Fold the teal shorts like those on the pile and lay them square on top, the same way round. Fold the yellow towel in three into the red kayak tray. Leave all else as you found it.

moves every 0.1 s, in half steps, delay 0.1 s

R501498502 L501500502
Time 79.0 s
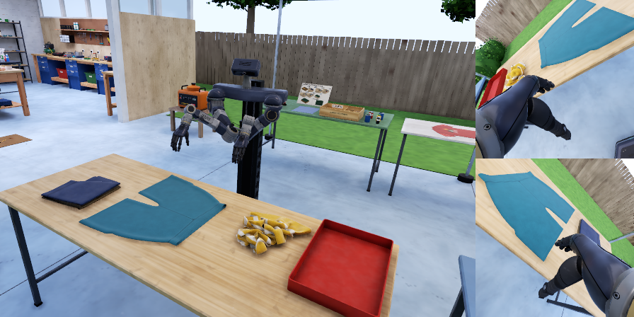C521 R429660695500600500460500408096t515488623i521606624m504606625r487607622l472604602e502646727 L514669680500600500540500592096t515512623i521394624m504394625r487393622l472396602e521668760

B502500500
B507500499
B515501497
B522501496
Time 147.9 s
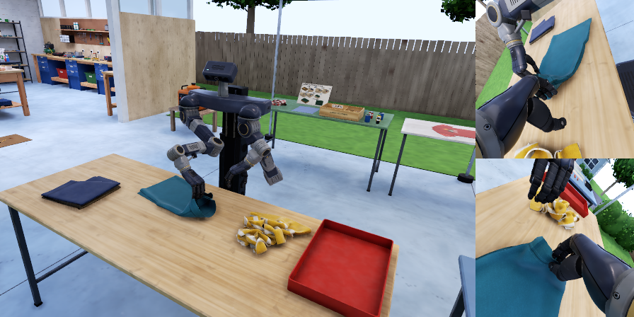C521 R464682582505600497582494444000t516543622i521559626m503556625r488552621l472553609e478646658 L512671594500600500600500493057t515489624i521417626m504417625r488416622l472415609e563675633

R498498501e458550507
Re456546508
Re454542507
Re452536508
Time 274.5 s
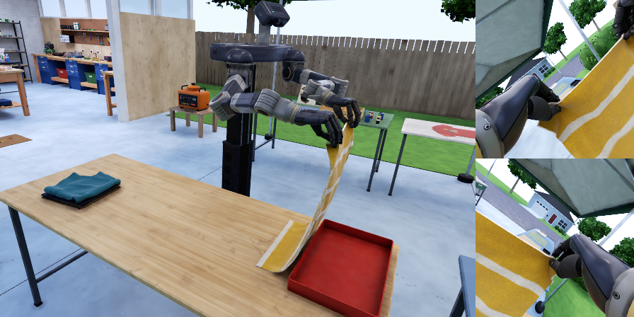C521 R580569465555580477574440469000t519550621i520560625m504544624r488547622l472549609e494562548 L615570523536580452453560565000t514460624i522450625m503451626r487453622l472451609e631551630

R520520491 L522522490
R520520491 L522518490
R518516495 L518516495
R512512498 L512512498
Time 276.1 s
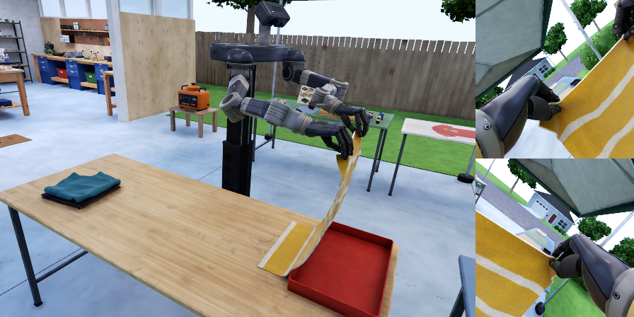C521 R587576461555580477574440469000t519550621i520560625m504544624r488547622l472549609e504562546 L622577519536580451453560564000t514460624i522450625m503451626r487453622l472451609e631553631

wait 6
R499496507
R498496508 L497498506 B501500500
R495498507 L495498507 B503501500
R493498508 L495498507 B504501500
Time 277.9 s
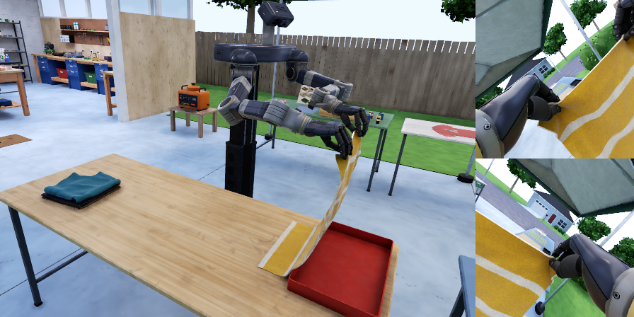C521 R587576461555580477574440469000t519550621i520560625m504544624r488547622l472549609e502565545 L621577519536580451453560565000t514460624i522450625m503451626r487453622l472451609e636554628

R485498518 L485500518500498500500e495496496 B511503499
R484496516 L484500516 B511503499
R482496517e481502506 L479498516 B512504499
R478498519e479502507 L478498519 B513504499
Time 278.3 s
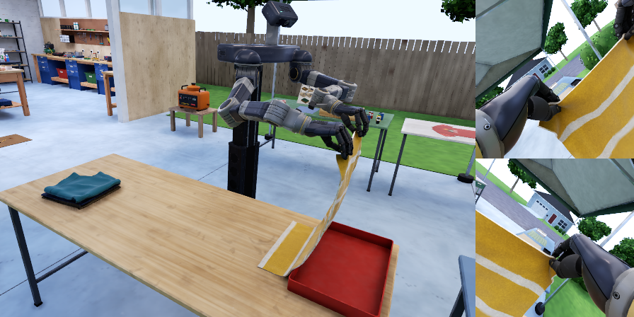C521 R587576461555580477574440469000t519550621i520560625m504544624r488547622l472549609e502567544 L622577520536580451453560564000t514460624i522450625m503451626r487453622l472451609e640554625

R479498520e480506509 L478496521 B513504499
R479498520 L478498519 B513504499
R477498520 L477498520 B514504499
R477496520500498500500 L475498521 B515504499
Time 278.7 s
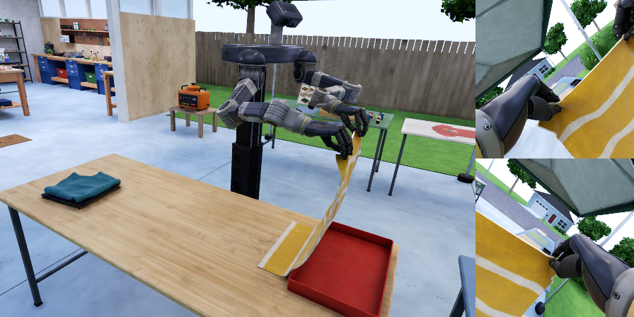C521 R587576461555580477574440469000t519550621i520560625m504544624r488547622l472549609e501568544 L622577520536580451453560564000t514460624i522450625m503451626r487453622l472451609e644554621

R478498521 L475498521 B515505499
R478498521 L478500521500498500500 B515505499
R476496522 L476498522e489498492 B515505499
R476496522 L474498523e493496495 B516504499
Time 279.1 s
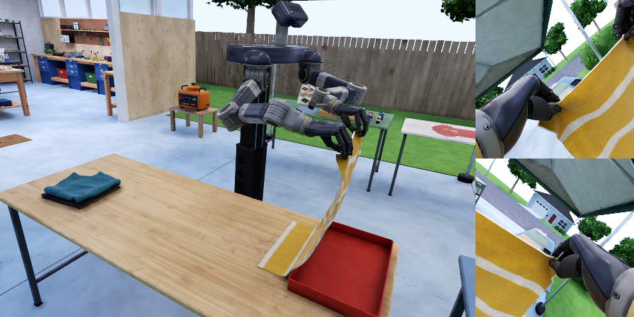C521 R587576461555580477574440469000t519550621i520560625m504544624r488547622l472549609e502571543 L622577520536580451453560564000t514460624i522450625m503451626r487453622l472451609e649555617

R473498522 L471498523 B516505498
R473498522500498500500 L473500522 B516505498
R475498521 L473498522 B516505499
R476496522e480504513 L476498522 B517505499
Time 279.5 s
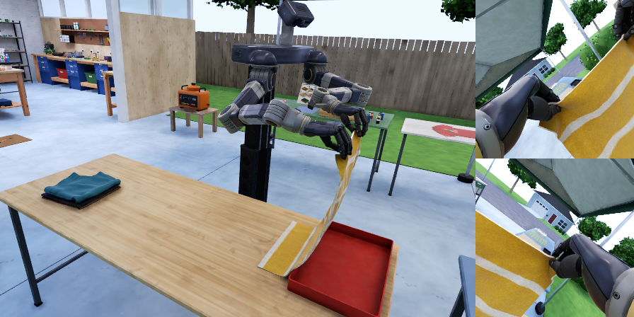C521 R587576461555580477574440469000t519550621i520560625m504544624r488547622l472549609e503573544 L621577520536580451453560564000t514460624i522450625m503451626r487453622l472451609e653555611

R476498522e478502514 L474498523 B516505499
R476498522 L474498523500498500500 B516505499
R474498523 L474498523 B516505499
R473496522 L473498522e486496492 B516505498
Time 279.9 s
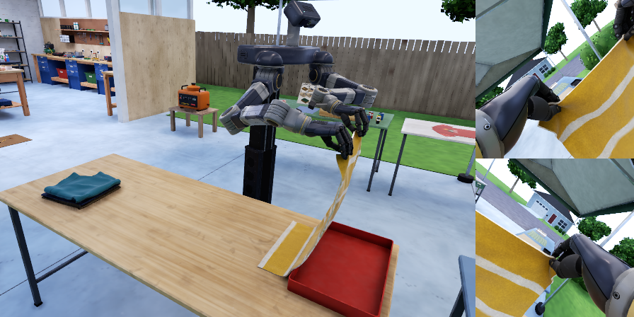C521 R587576461555580477574440469000t519550621i520560625m504544624r488547622l472549609e504574543 L622577520536580451453560564000t514460624i522450625m503451626r487453622l472451609e657556606

R475496521500498500500 L475498521 B516504499
R477498520 L475498521 B516504499
R477500520 L475498521 B515505499
R477498520 L477498520 B514505499
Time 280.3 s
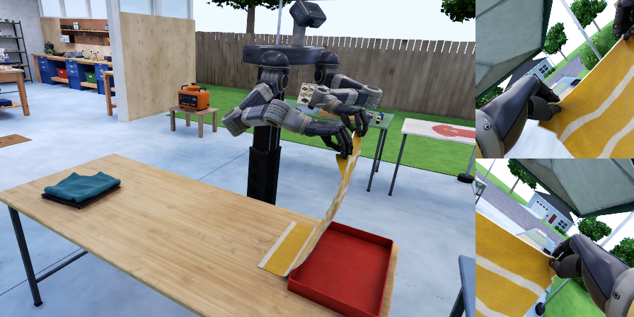C521 R587576461555580477574440469000t519550621i520560625m504544624r488547622l472549609e506576543 L621577520536580451453560565000t514460624i522450625m503451626r487453622l472451609e660556600

R479496523 L478498521 B514504499
R478496521 L476498522 B514504499
R478498519e488500511 L477498520 B514504499
R479498516e488500511 L480498518500498500500 B513504499
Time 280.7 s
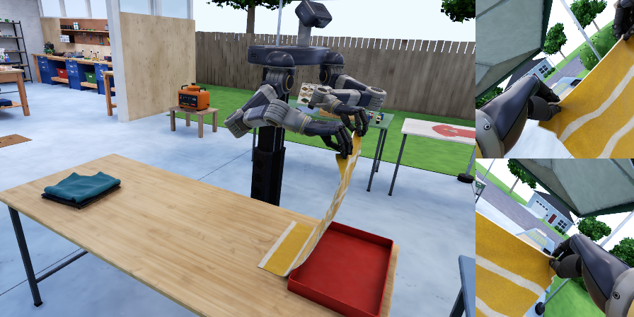C521 R587575461555580477574440469000t519550621i520560625m504544624r488547622l472549609e509578544 L621577520536580451453560565000t514460624i522450625m503451626r487453622l472451609e662557595

R482498517500498500500e491502509 L482500517 B512504499
R482498517e492504511 L482500517 B512504499
R485496518 L481498520 B511503499
R486496517 L485498518 B510503499
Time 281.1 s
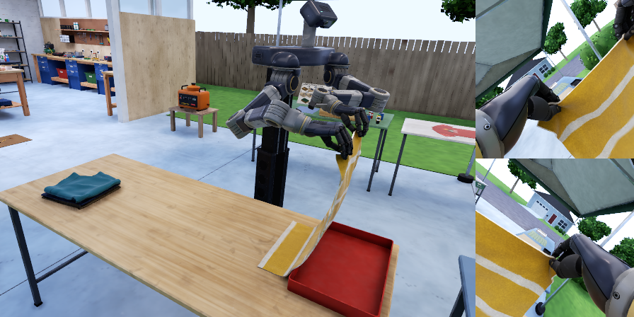C521 R587576461555580477574440469000t519550621i520560625m504544624r488547622l472549609e511578545 L622577520536580451453560564000t514460624i522450625m503451626r487453622l472451609e664557590

R485498515 L484498513e488496495 B509503499
R484498513 L484498513e487492493 B509503499
R486498512 L487498514 B508502500
R490498510 L489498513 B507502500
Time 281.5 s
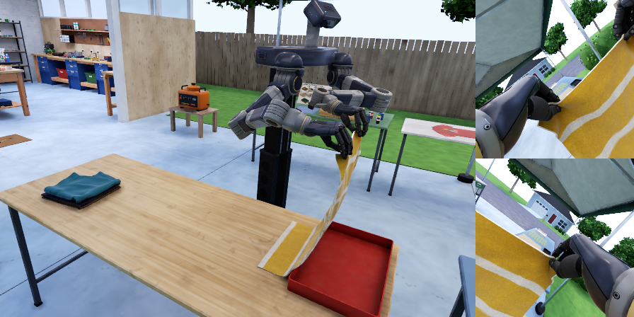C521 R587576461555580477574440469000t519550621i520560625m504544624r488547622l472549609e513579545 L621577520536580451453560564000t514460624i522450625m503451626r487453622l472451609e665557587

R491498512 L490498510 B507502499
R491498512 L490498510 B506502499
R493498508 L492498511 B505501500
R495496507 L494498510 B504501500
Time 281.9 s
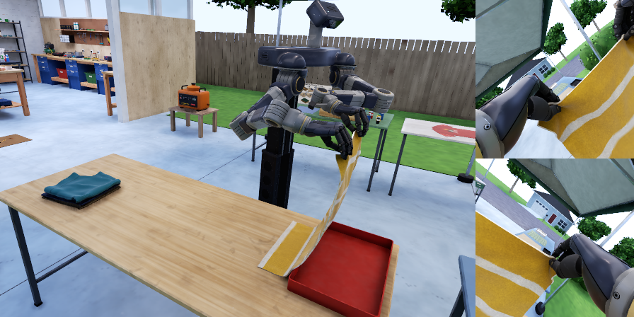C521 R587576461555580477574440469000t519550621i520560625m504544624r488547622l472549609e514580545 L622577520536580451453560565000t514460624i522450625m503451626r487453622l472451609e666557584

R495496507 L495498507
R497498506 B502501500
hold
hold
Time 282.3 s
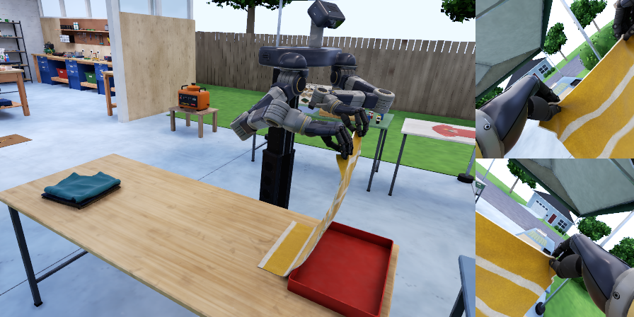C521 R587575461555580477574440469000t519550621i520560625m504544624r488547622l472549609e515580545 L622577520536580451453560565000t514460624i522450625m503451626r487453622l472451609e666557583

hold
L500498504
hold
hold
hold
